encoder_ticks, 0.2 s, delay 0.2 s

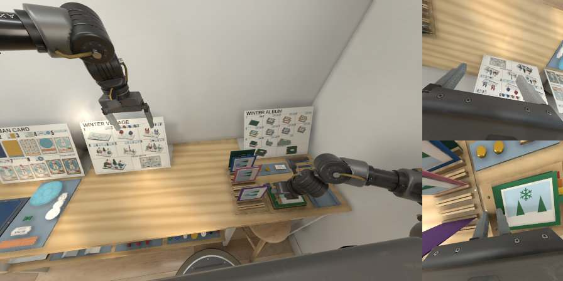R joints 45 68 -74 129 -58 -38 -44, 381 -352 72, 31 11 -94, -1 -99 -12, 19. L joints 124 22 -120 91 -75 31 154, 563 220 379, 0 0 -100, 0 100 0, 110. Torso joints 802. Base. Camera 131 -10 713, 69 -9 -72, -12 -99 0
2559,2823,1207,3511,1385,1612,1542,19,3460,2301,688,3079,1200,2403,3804,110,802,0,0,2048

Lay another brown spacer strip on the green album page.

2557,2820,1207,3510,1386,1611,1541,0,3460,2301,688,3080,1200,2403,3805,110,802,0,0,2048
